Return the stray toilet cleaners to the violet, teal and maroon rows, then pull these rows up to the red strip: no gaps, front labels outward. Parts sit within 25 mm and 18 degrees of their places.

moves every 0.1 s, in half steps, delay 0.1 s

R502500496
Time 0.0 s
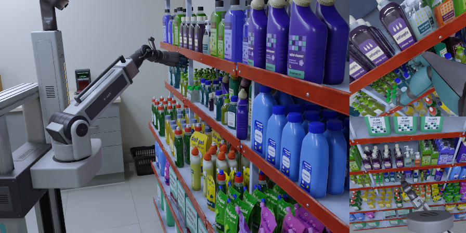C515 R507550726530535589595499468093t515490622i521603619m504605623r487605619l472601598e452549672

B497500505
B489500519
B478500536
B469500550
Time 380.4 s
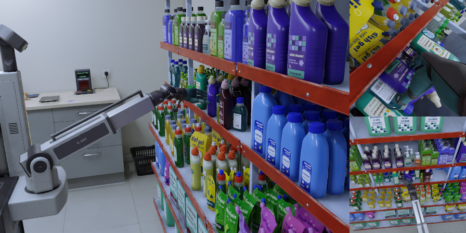C515 R549603701595519476520519596093t515492622i521601620m504604623r487601620l471600600e475594676

R538504507499514498500t500489496i500511494m500510496r500511496l500508495
R519504504500508500500t500489494i500512493m500510494r501511495l500510493
R506502501t500489494i500509494r500509495
Rt498495497i500504497
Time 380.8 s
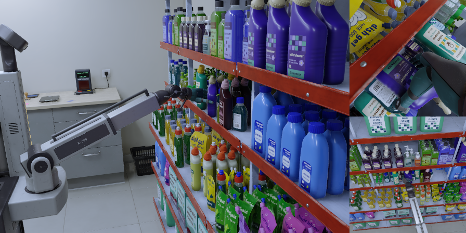C515 R553604702594519471525519595093t515479616i521615612m504615617r487614614l471610592e479595681

Rt500499499
Rl500501499
R504498495
R506500494
R505500492
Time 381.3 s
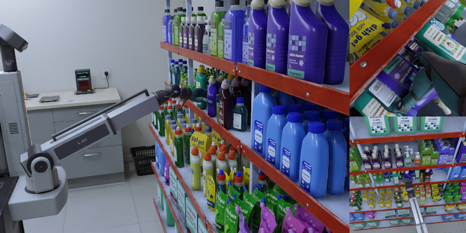C515 R553604702594519471525519595093t515480616i521614612m504615617r487616613l471611591e479595680

R505500492
hold
R504500495
R504500495
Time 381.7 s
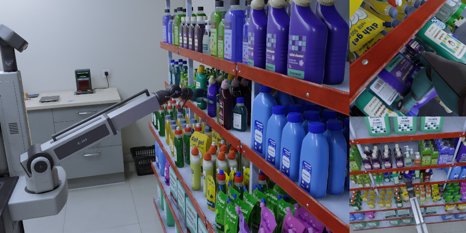C515 R554604701594519471525519595093t515480616i521614612m504615617r487616613l471611591e480595679

R504500495
R504500495
hold
Rm501499500
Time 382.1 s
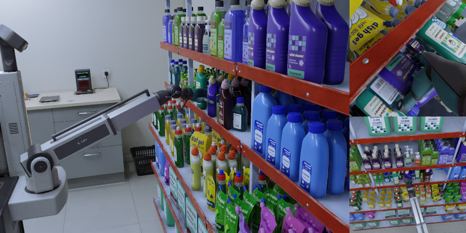C515 R554604700594519471525519595093t515480616i521614612m504616616r487616613l471611591e480595679

hold
hold
hold
R502500496
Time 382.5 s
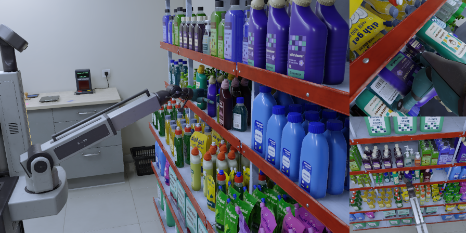C515 R554604700594519471525519595093t515480616i521614612m504616616r487616613l471611591e480595679

R503500493
R502500492
R505500492m500499501
R505498492m500498501
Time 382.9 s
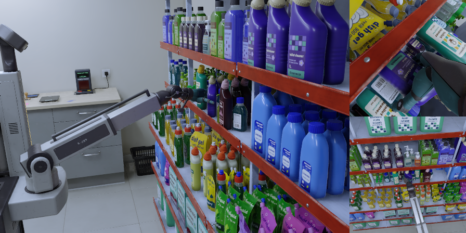C515 R555604699594519471525519595093t515480616i521614612m504617616r487616613l471611591e480595678

R505500492
R505500492
R505500492m500497501
R503500493
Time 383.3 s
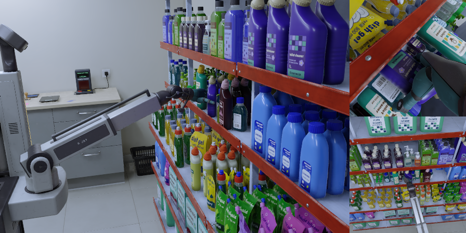C515 R555604699594519471525519595093t515480616i521614612m504617616r487616613l471611591e481595677

R503500493m500496501
hold
Rm500496502
R500500500
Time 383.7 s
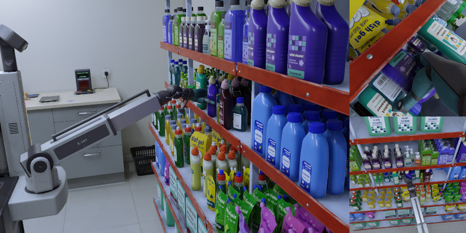C515 R555604698594519471525519595093t515480616i521614612m504616616r487616613l471611591e481595677

R499500503m499496502
R499500503
R499500503
Rm500499500
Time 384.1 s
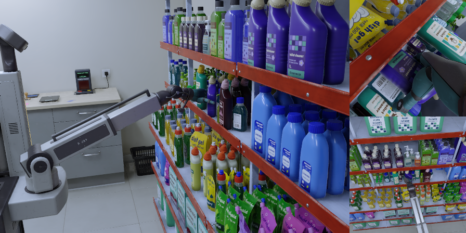C515 R555604699594519471525519595093t515480616i521614612m504613618r487616613l471611591e480595678

Rm500502499
hold
Rm500503499
Rt500499500i500501500m501503499r500501499l500501499
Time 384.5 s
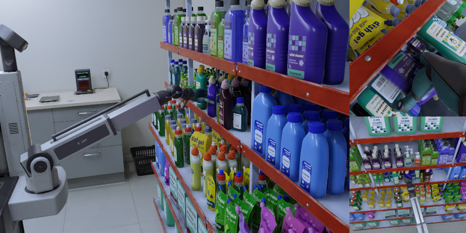C515 R555604699594519471525519595093t515480616i521614612m503615617r487616613l471611591e480595678

R503496501500504500500
R506494501500508500500t500498499i500502499m500502498r500502499l500502498
R506494501498508501500i500501499l500501499
R506494501498508501500
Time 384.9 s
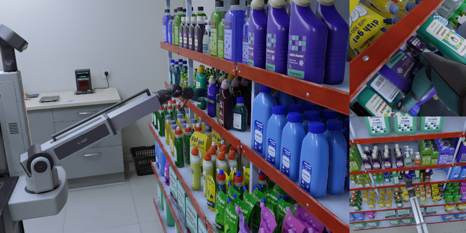C515 R555603699592519467529519594093t514478616i522616612m504617615r487618612l471613590e481593680

R506494501500508500500t501498500i500501499m500502499r500502499l500501499
R506496501500508500500t501497499
R506496501500510500500t500496499i500502499m500502499r500502498l500502498
R506494501498510501500
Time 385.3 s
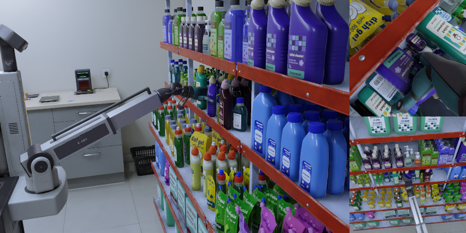C515 R556602700590519461536519591093t516476615i522617611m504619614r487619611l471614589e481593684

R506494501498508501500t499497498i500502498m500502498r501502498l500502498
R507494500500508500500t499497499l500501499
R507494500500508500500t499498497i500502498m500502498r500502499l500502498
R507496500498508501500t499499497l500501499
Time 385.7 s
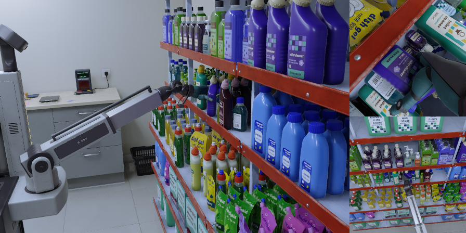C515 R557600700587519455542520589093t516473615i522619609m504621612r488621609l471616587e482591687

R505498497t499501498
R503500493t500499498
R502500492t502498498
R503500493t503498499
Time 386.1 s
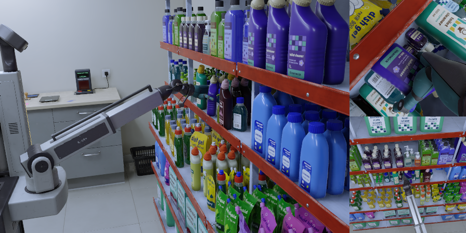C515 R557600699586519453543521588093t511479615i522620608m504622612r487622609l471617586e483591688

R505500492t506501500
R505500492t508502500
R503500493t507503501i499500500
R503500493t505503501
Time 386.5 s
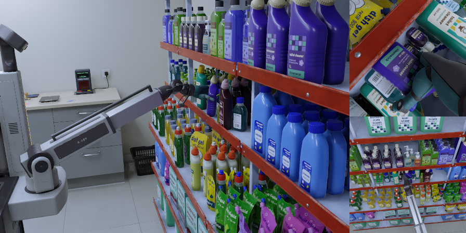C515 R558600698586519453543521588093t518481616i521621608m504623611r487622609l471617586e483591687

R503500493t503503501
Rt502505502
Rt501505502m501498501
Rt500506502i500499500
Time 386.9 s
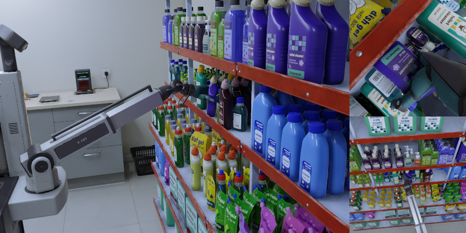C515 R558600698586519453543521588093t520484617i521621607m504623611r487622609l471617586e483591686

Rt499505502i500499501m500497502
Rt498503501
hold
Rt498501500
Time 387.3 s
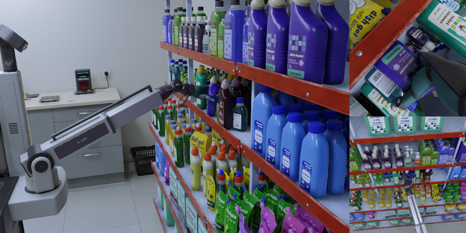C515 R558600698586519453543521588093t518486618i521620608m504622612r487622609l471617586e483591686

hold
Rt498500500
hold
Rt498500499m500498500
Rt499500499i500500499
R500500500t499499499
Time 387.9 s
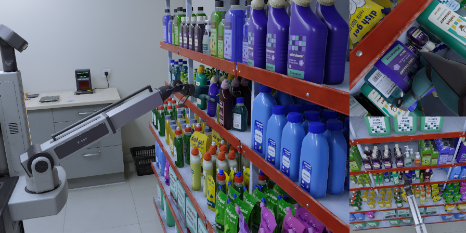C515 R558600698586519453543521588093t517486617i521620608m504621612r487622609l471617586e483591686

R499498503
R499498506500502500500m501500500
R498498508i500498503m500499502r500497502l501498502
R496500505502496499500t499500502i500499502m500500501r500499501l500499501
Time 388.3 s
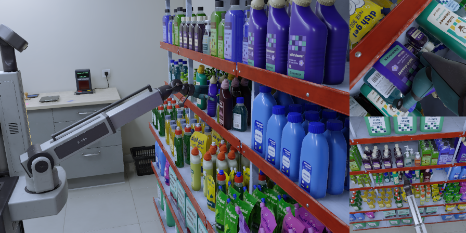C515 R557600699586519453544521588093t516484617i521620608m504620612r487622609l471617586e482591688

R492500498503490501500i500497502m500499501r500498502l501498502
R490498495501488502500t500502503i500498501m500499501r500499501l500499501
R491498497500486500500t501503502i500497502m500498502r500497502l500498502
R491498497502486499500t500502501m500498502l500498502
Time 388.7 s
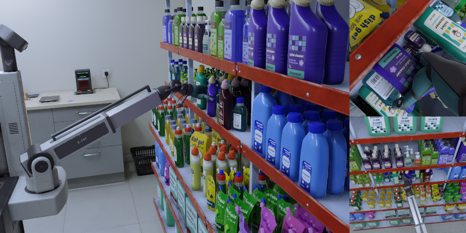C515 R555600699589519459537520591093t516484619i521617610m504619614r487620611l471615588e480591684

R491498497502486499500t499498499i500499500m500499500r500498501l500499500
R492492498506486498500t499494497i500499500m500499500r500497502l501497502
R493484497513486499500t499499500i500497502m500498501r500496503l500496503
R493480497518484498500t500495497i500501499m500501500r500499501l500500501
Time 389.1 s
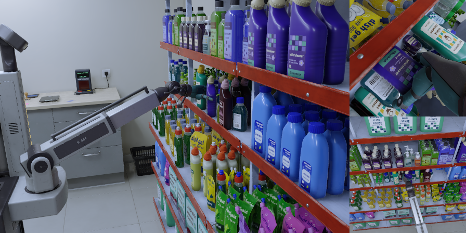C515 R553598700594520471526514595093t515481617i521615612m504617615r487616613l472611591e478590678

R493482497518484498500t500501500i500499501m500497502r500498502
R495482496517484496500t500502501i500496503m500495504r500497501l500499501
R496482498515486497500t500506502i500497502m500498501l500496503
R499488498511490498500t500498499i501500500l500499501
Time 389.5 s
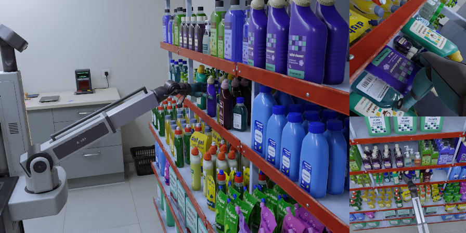C515 R551594700597520484516503599093t515482618i521613613m504614618r488613615l471611592e478589671

R501496497504496500500t499500500i500499501m500498501l500498501
Rt500505502i500496502m500496502
Rt500498499i500501500m499500500r500502499l500499500
Rt501500500i500499500m500501500r500501500l500500501
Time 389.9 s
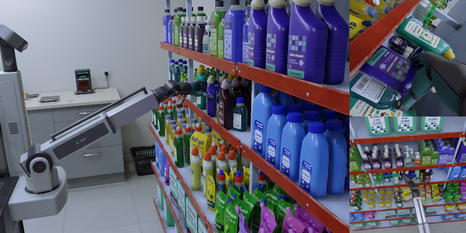C515 R551593700597521488513500599093t515485619i521610615m504612619r488612615l471608593e478589670

Rt500508502i500495502m500498501
R502502499t500500501i500499501m500499501
Rt500505501i500498501m500498500r500499501
R502502499t500495498i500502499m500501500
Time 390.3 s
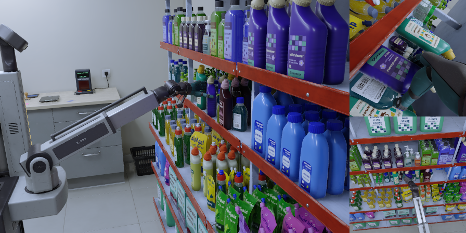C515 R551594700597521487513500599093t515487620i521609616m504611619r487613615l471608594e478590670

hold
hold
R478492507500496500500t500498500i500501500
R454482518500494500500
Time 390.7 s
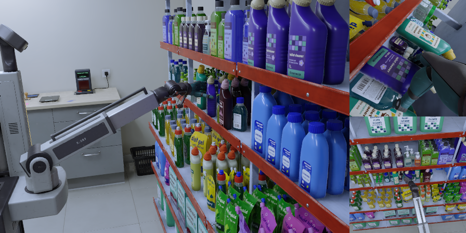C515 R551594701597521488512500599093t515483618i521610615m504612619r488612616l471608594e477589670

R438470526500492500500
R435460532500490500500
R441458538500488500500
R452460543500490500500t500501500i500499500m500499500r500499501l500499501
